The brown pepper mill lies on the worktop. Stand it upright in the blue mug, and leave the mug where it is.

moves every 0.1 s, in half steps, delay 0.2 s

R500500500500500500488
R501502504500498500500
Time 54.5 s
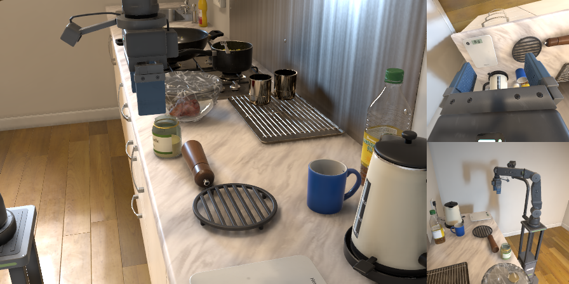C524 R473560424500600500476500597094

R503504512502496499500
R508508526503490498500
R512512540503484498500
R514518553505476497500
R517526563508468495500
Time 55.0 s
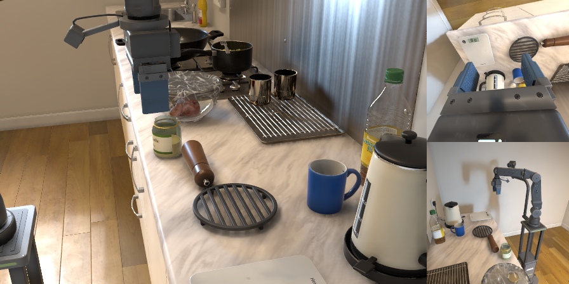C524 R474561428501600501471499596082

R519532569510464493500
R520536571509464496500
R519538569509464496500
R520542566510464493500
R520542566510464493500
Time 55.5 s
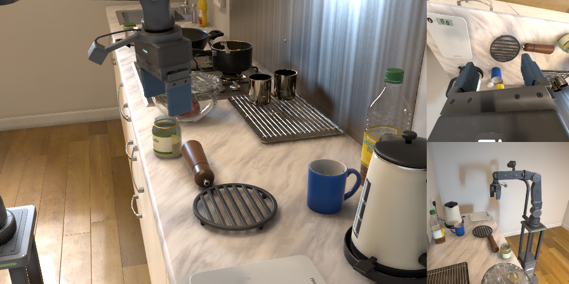C524 R479569445503600509445495583082

R520544566510464493500
R518546564510464493500
R517546563510464493500
R516548561508464495500
R516550561508462495500
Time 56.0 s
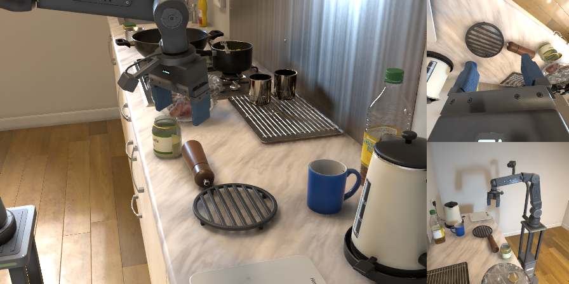C524 R484580462504598519420492560082

R516552561511464495500
R515552559511464495500
R514552558510464493500
R513554556510464493500
R512556554508464495500
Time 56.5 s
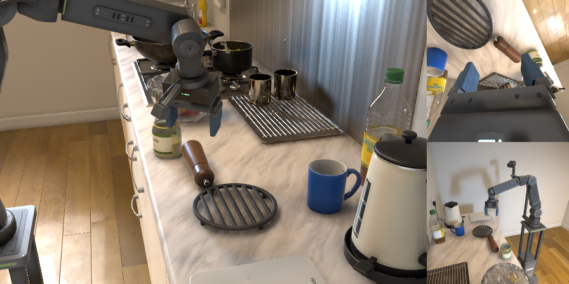C524 R488594479501596528405492529082

R511558553508464495500
R508558552510464493500
R507560548510464493500
R504556543508468495500
R500550533507472496500
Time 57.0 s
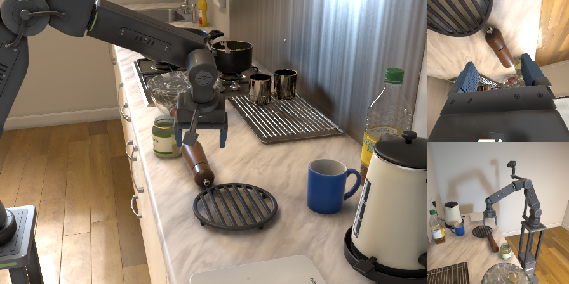C524 R491609493495593535400497495082

R499538524505480497500
R500528514503488498500
R500516507
hold
hold
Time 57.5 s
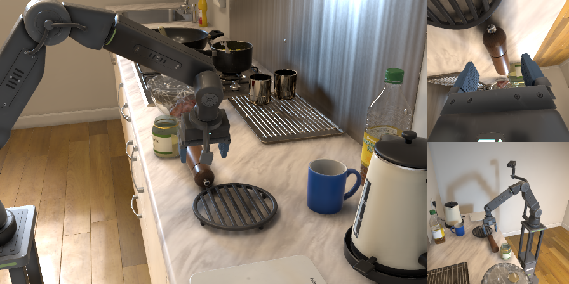C524 R491620500491592538403500476082

R500500500
R499508503
R498518508
R497536517501500502500
R495550522
R494554523
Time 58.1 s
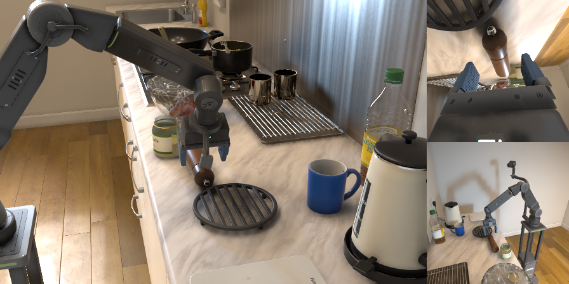C524 R491622501491592539403500476082

R494550520
R495538515
R498526511
R499512506
hold
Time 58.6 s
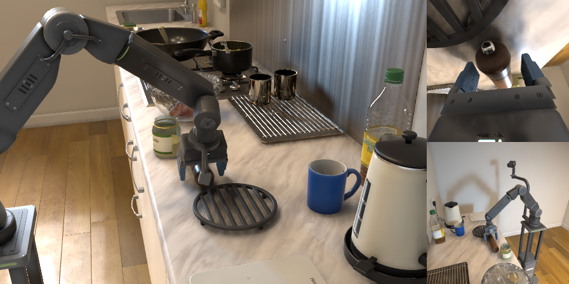C524 R489635506490592539403500476082

hold
R500500500500500500460
R500500500500500500460
R500500500500500500460
hold
R500500500500500500460
R500500500500500500460
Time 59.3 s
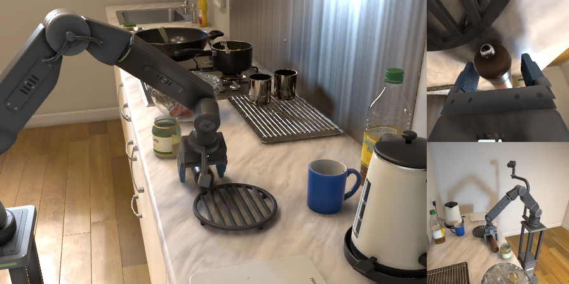C524 R489636507490592539403500476078

R500500500500500500460
R500500500500500500460
R500500500500500500490
R500500500500500500490
R500500500500500500490
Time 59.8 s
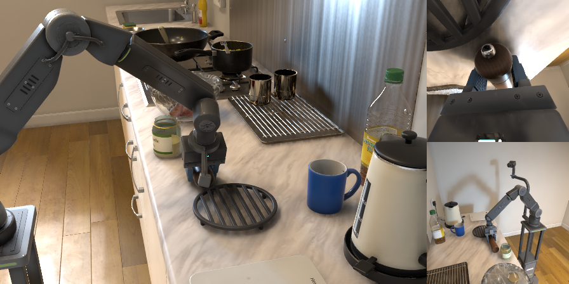C524 R489636507490592539403500476046

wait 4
R500488500
R500474500499498498500
R504450499494496494500
R505430497488492489500
R510412493481488482500
R513404491477484477500
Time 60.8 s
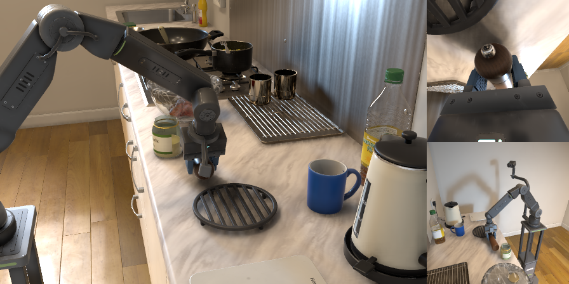C524 R490629506492593536403502474046

R519402490475482476500
R523404487475482476500
R529408483475482476500
R536412481475482476500
R543420479475484476500
